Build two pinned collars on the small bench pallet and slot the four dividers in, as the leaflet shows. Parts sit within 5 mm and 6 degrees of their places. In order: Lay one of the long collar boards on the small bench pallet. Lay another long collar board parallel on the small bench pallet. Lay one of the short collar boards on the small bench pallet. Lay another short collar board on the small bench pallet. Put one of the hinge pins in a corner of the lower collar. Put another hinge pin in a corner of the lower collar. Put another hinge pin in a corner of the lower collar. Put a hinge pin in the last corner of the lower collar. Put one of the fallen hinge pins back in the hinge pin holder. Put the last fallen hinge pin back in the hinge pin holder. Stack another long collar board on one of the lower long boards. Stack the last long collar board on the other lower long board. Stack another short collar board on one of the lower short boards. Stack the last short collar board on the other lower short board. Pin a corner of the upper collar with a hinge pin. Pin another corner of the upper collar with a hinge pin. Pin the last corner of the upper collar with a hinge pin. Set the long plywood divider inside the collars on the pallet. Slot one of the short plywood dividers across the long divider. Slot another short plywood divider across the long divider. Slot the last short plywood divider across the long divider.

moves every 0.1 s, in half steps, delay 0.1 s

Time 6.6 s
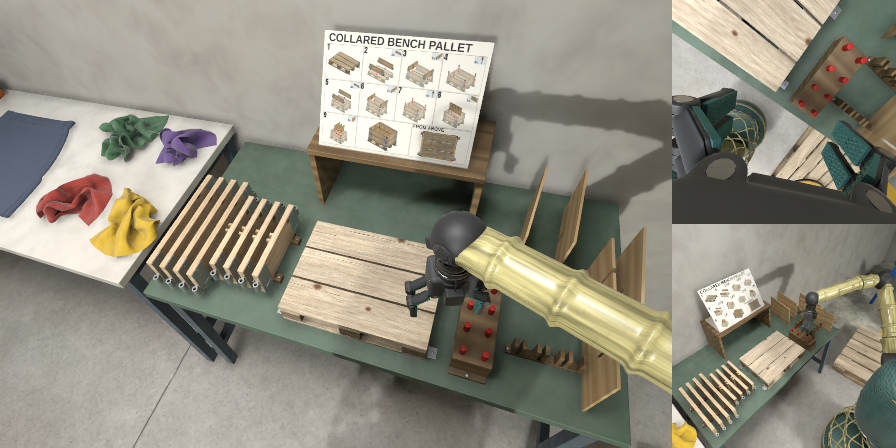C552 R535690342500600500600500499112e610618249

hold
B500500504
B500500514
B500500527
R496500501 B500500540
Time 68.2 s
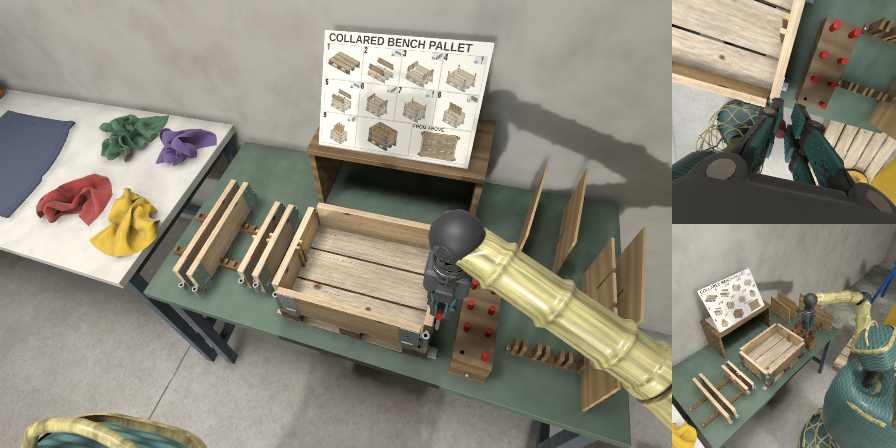C552 R531692344500600500594500466013e618662266

R446504511
R464508506
R483508504
R493506503
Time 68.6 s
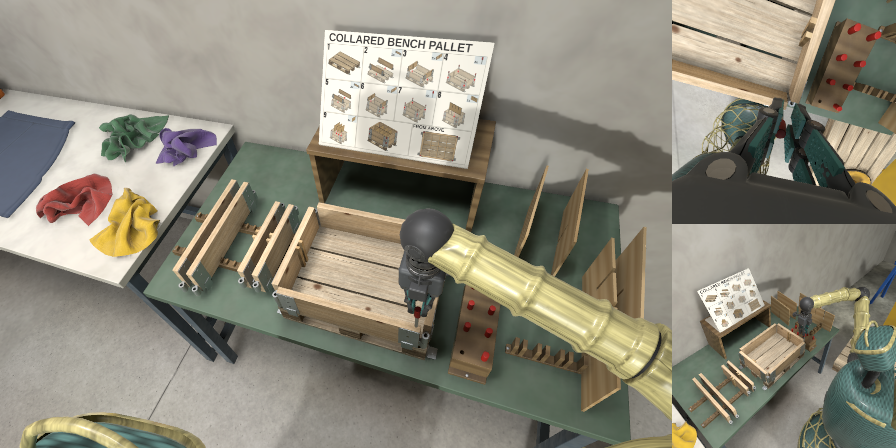C552 R523694346500600499594500466013e615655271

R498502500
hold
hold
hold
R511500498
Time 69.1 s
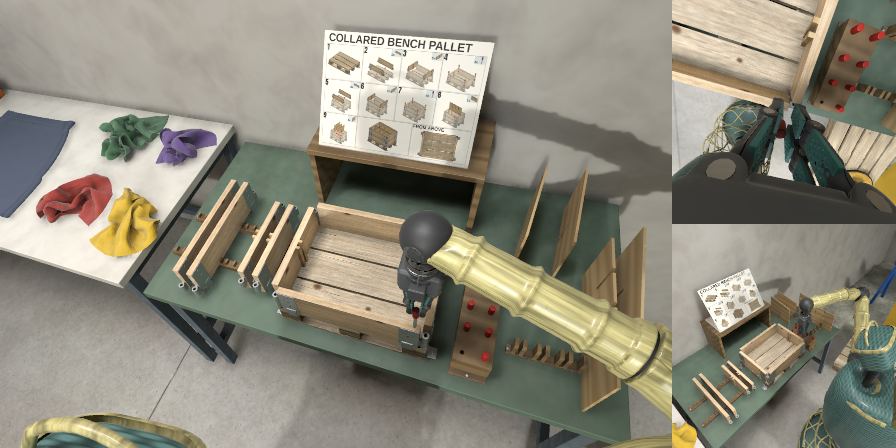C552 R523694346500600500594500466013e615655271

R522502495502500500500
R531508491
R531518491
R517528496500500498500
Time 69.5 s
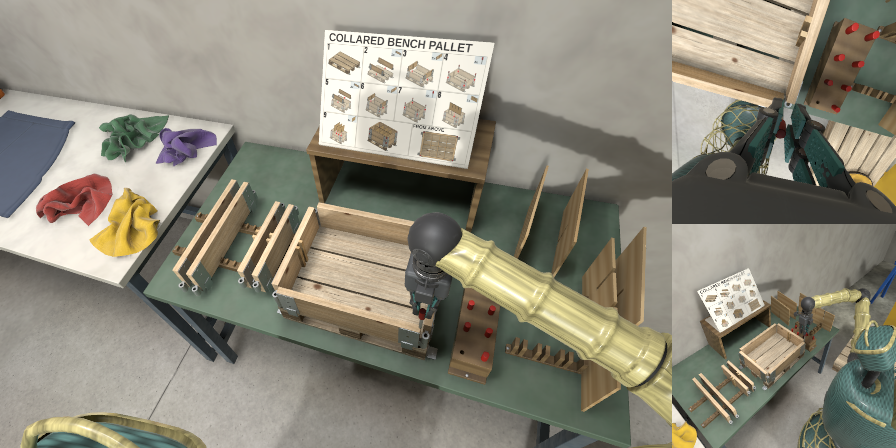C552 R528695345499600501594501466013e618663267

R504536499
R498534500
R500526498
R500520498e504520499
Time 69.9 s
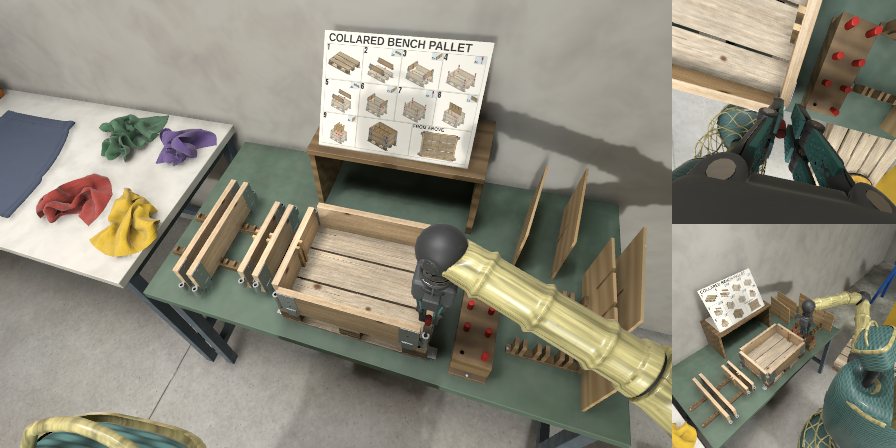C552 R530702345500600501594500466013e619666266

R498520500
R498526500
R496530499
R496528499
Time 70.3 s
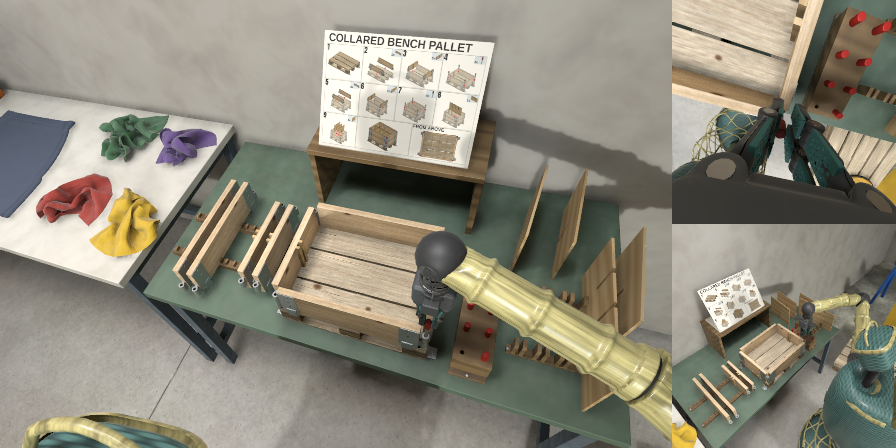C552 R530708344500600501594501466013e620669266

R498524500
R498522500
R498522500
R498516500
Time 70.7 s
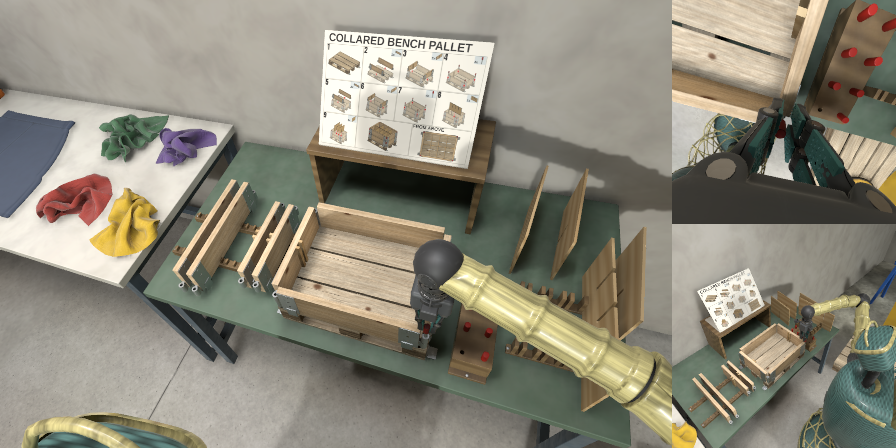C552 R529713344500600501594500466013e620671266

R498510500
hold
hold
R500500500
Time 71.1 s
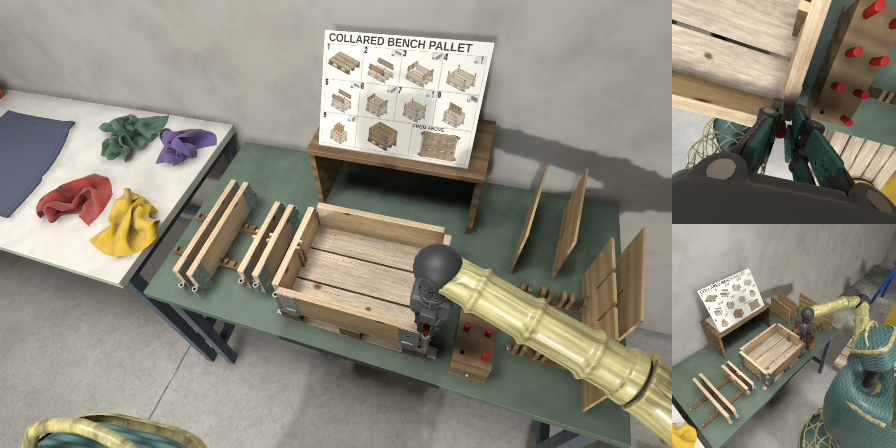C552 R529715344500600501594500466013e620671266

hold
hold
hold
R498498500500500500511
hold
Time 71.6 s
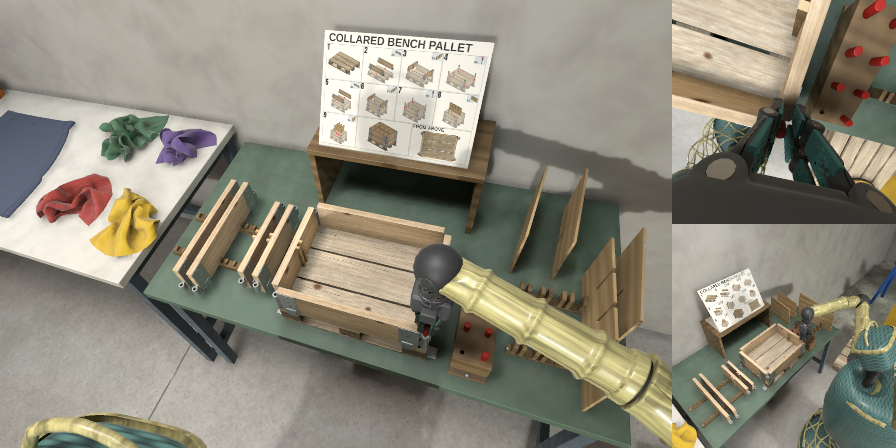C552 R529715344500600501594501466017e620672266

hold
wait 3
R500490500
R500476500
R500458500
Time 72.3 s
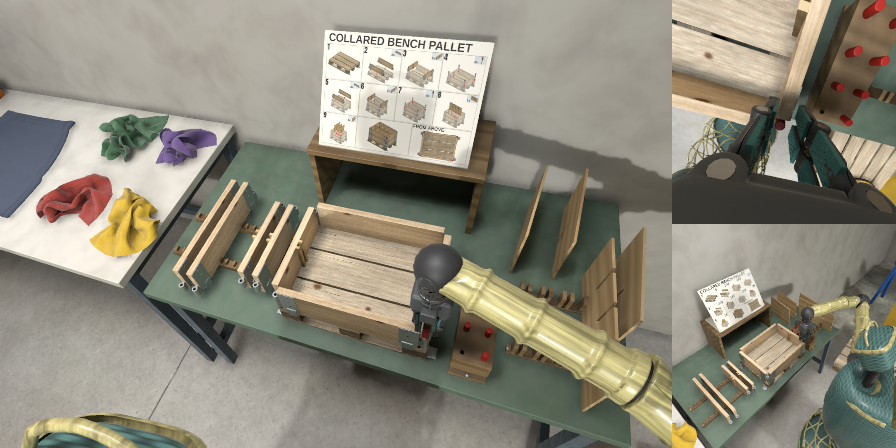C552 R530714344500600501594501466025e620671266

R504446501500500500507
R519456506
R534480512
R555508521
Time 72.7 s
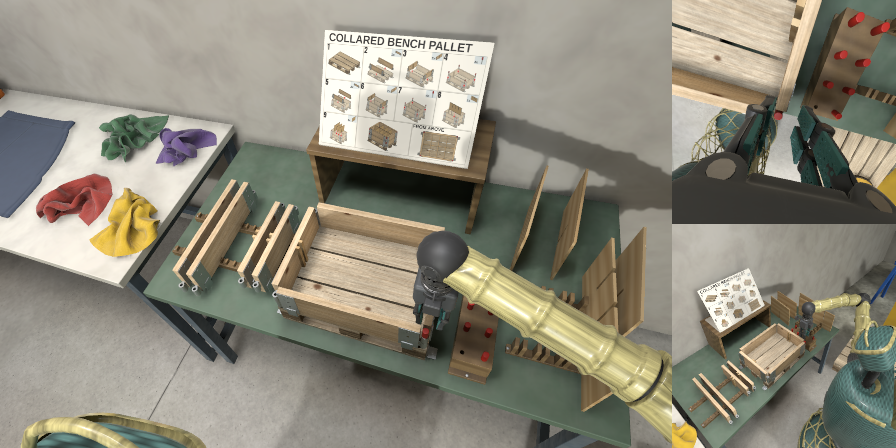C552 R532705345500600501594501466032e620670264

R568532526
R574548525498500500500
R572556524
R561558522
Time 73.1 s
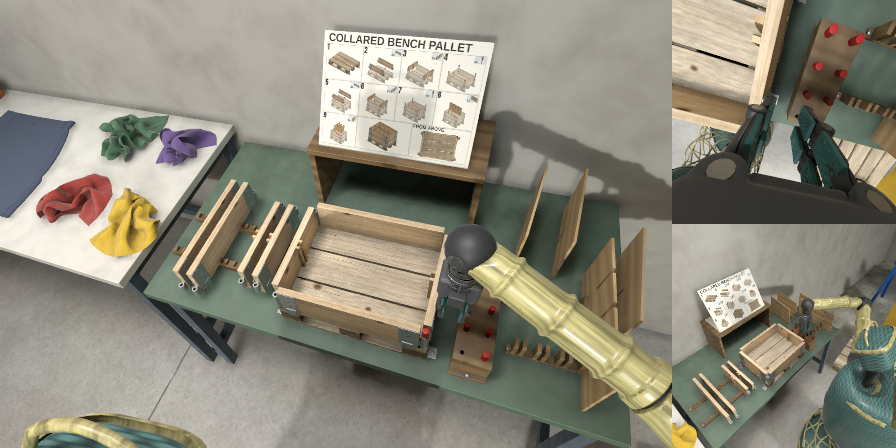C552 R547712351499600500594501466032e622682259

R544554514
R527542508
R515532505
R508520502
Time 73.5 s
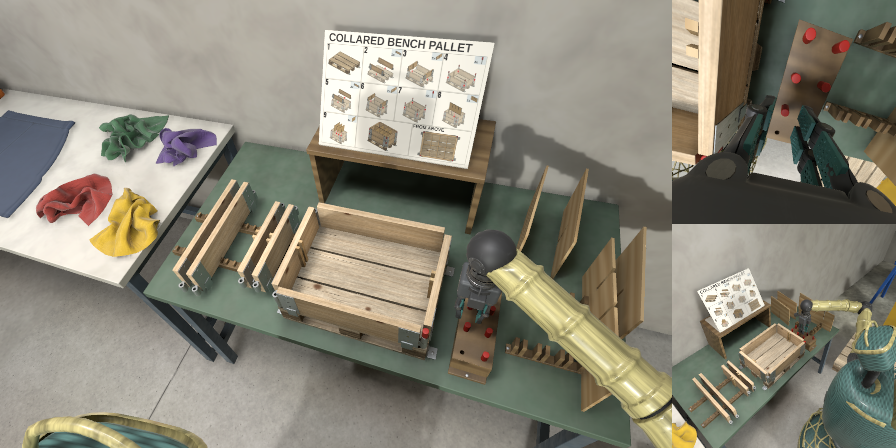C552 R556723354499600500594501466032e623688256

R502510500
hold
hold
hold
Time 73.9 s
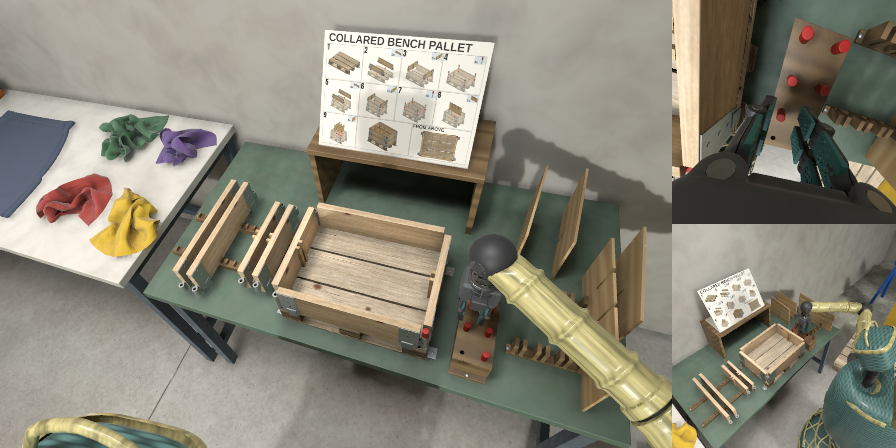C552 R557725354500600500594500466032e623689255

R498500500
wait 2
R498508502500500500496
R498520502
R500532500
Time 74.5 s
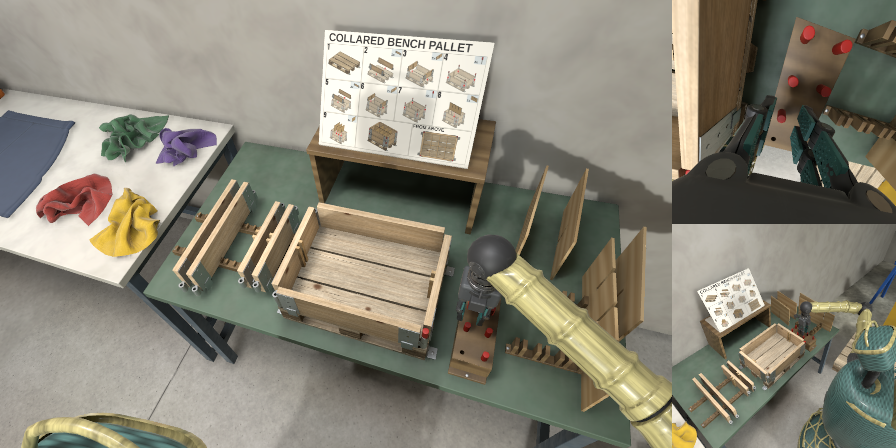C552 R556728354500600500594500466028e623689256

R500540500
R498536500
R498526500
R498516500
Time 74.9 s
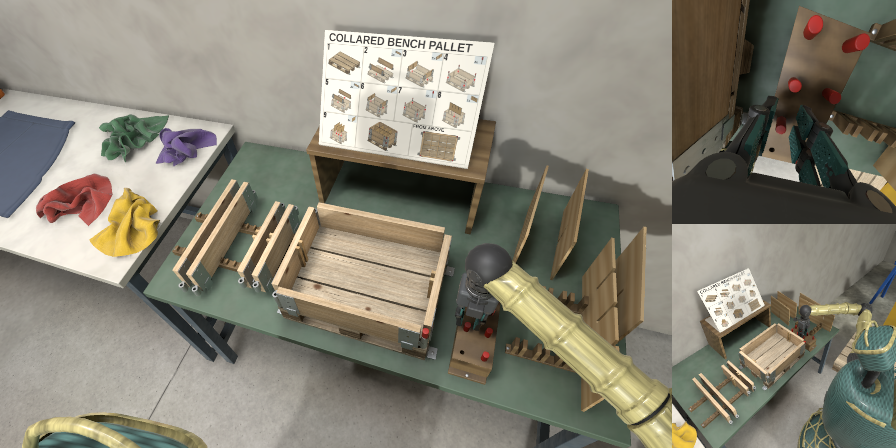C552 R556734354500600500594500466028e623691255

R498508500
R500504500
R500500500
R498498500500500498472
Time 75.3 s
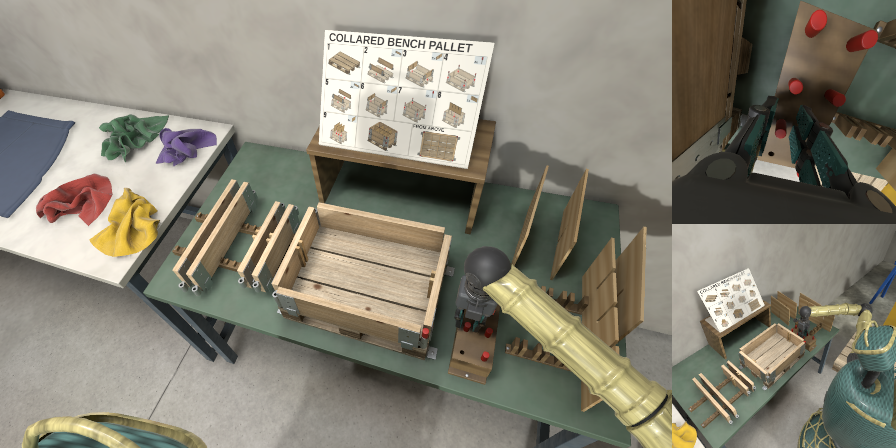C552 R556736354499600500594500466028e623692254

R498498500
R498500500500500500500
R500500500
hold
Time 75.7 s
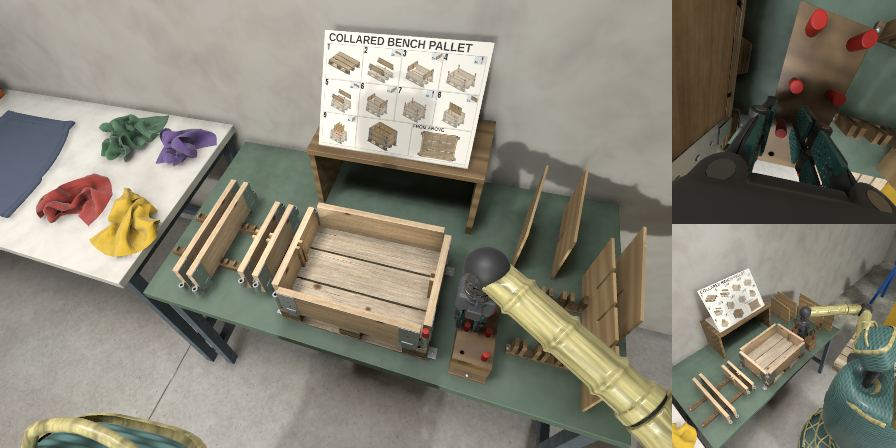C552 R556736354500600500594500466014e623691254

hold
hold
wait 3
R498486500
R498468500
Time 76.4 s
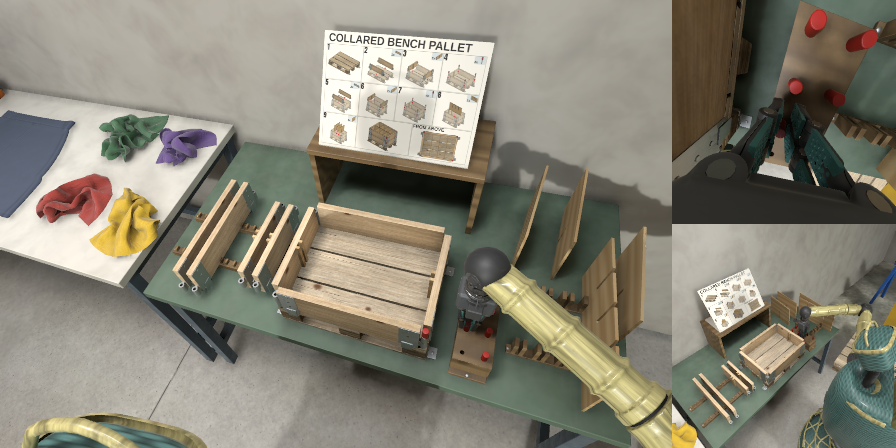C552 R556734354500600500594500466013e623691255

R498440500
R500416502
R498400510
R495396523
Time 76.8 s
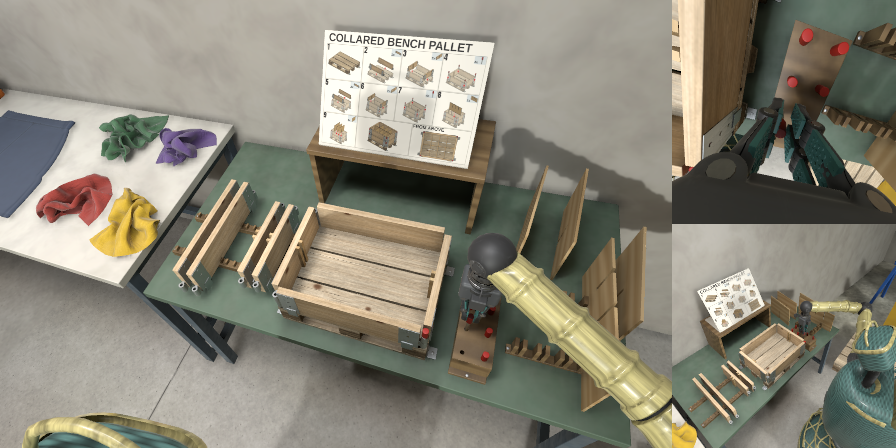C552 R556719355500600500594500466013e623686257

R491404549
R486420571
R485428583e475406566
R485436583
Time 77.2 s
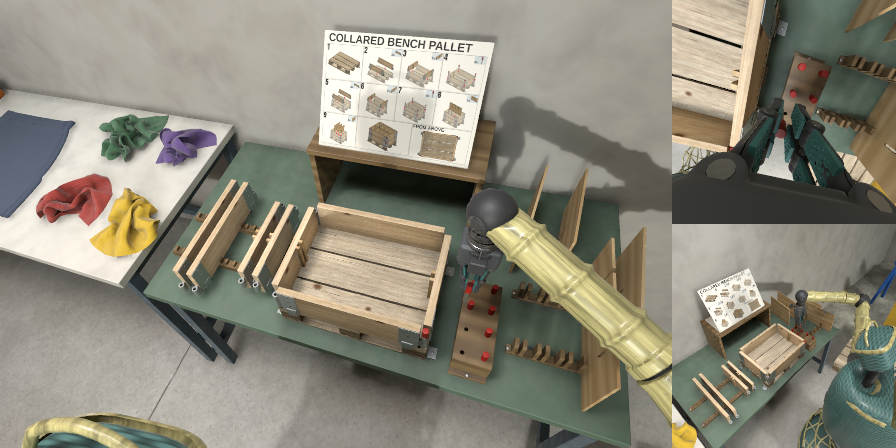C552 R554700368500600499594500466013e618665269

R488452573
R487464567
R488482563
R489496569
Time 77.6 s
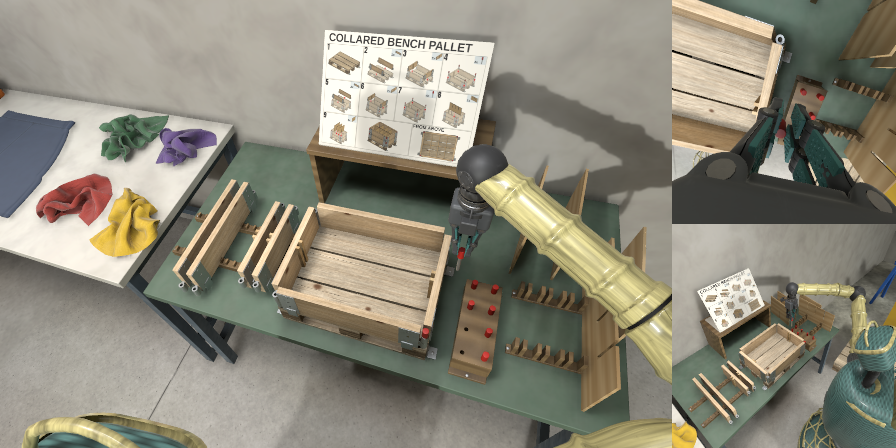C552 R551692383500600500594500466013e612652281

R487500585e465462564
R482500598e458462577
R482502596e454464578
R485502585e459472565
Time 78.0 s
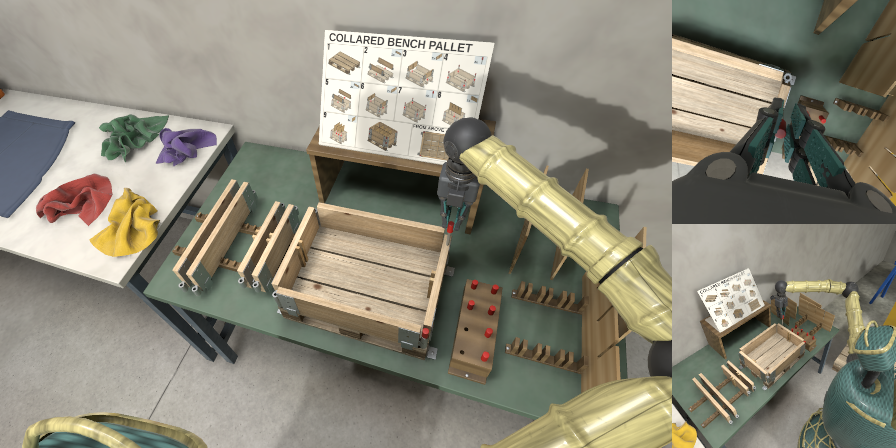C552 R548692403500600499594500466013e603643297

R491504559
R494508538
R496510518
R499506506
